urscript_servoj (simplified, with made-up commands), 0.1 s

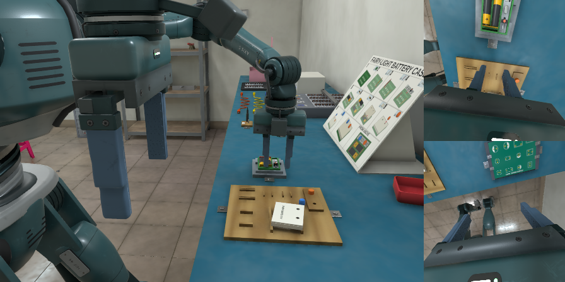R joints -19 130 28 129 122 -70 50, 332 -252 1046, 0 0 -100, 0 -100 0, 110. L joints 98 36 -116 90 -83 70 -44, 498 192 871, -1 0 -100, 100 -9 -1, 37. Torso joints 382. Base. Camera 432 -526 1172, -11 94 -33, 99 11 -2
right: servoj([-0.3357, 2.2724, 0.4921, 2.2534, 2.1375, -1.2184, 0.8722])
right: rq_move(0)
left: servoj([1.7090, 0.6334, -2.0202, 1.5742, -1.4431, 1.2157, -0.7715])
left: rq_move(169)
set_torso([0.382])
set_base([0.000, 0.000, 0.0000])

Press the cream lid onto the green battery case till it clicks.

right: servoj([-0.3368, 2.2722, 0.4917, 2.2536, 2.1368, -1.2173, 0.8722])
left: servoj([1.6819, 0.5030, -1.9835, 1.5197, -1.4374, 1.2169, -0.7258])
left: rq_move(95)
set_base([0.000, 0.000, -0.0005])
